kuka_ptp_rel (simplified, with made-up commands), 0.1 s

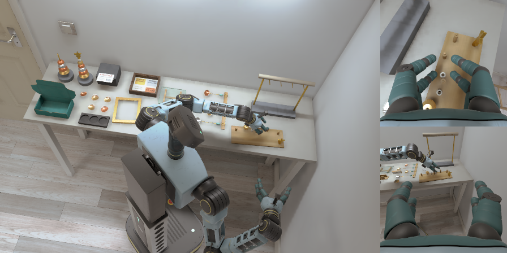R joints -16 22 68 144 -76 93 -116, 332 -331 272, 76 56 -34, 59 -81 0, 112, tips 19 -66 131, 19 66 131, -19 66 131, -19 -66 131. L joints 61 14 -67 74 37 -58 122, 654 -13 63, 61 -29 -74, -43 -90 0, 26, tips 19 21 131, 19 -21 131, -19 -21 131, -19 21 131. Torso joints 695. Base. Camera -346 -492 1608, 37 39 -85, 79 -61 6

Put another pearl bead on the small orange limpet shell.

L: PTP_REL {A1 -0.40, A2 -0.34, A3 -0.14, A4 -0.73, A5 -0.38, A6 0.69, A7 -0.05}
L: GRIP(26.0)
